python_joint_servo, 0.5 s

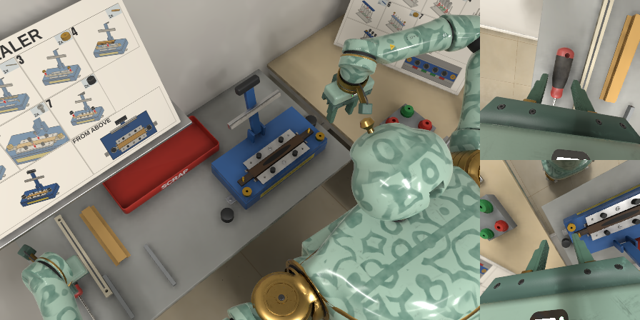R joints 131 47 -106 123 -102 103 -134, 405 -186 171, 0 -1 -100, 10 100 -1, 46. L joints 92 93 -90 94 -115 79 -14, 440 583 38, 26 4 -97, 10 -99 -1, 46. Torso joints 266. Base. Camera 1 392 1096, 41 -27 -87, -55 -83 1
right.servo_j([2.280, 0.823, -1.843, 2.154, -1.775, 1.798, -2.337])
right.gripper.move(0.046)
left.servo_j([1.612, 1.617, -1.573, 1.646, -2.013, 1.376, -0.248])
left.gripper.move(0.046)
torso.move(0.266)
base.move(0.000, 0.000, 0.000)

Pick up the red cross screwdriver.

left.servo_j([1.577, 1.591, -1.599, 1.615, -1.987, 1.302, -0.229])
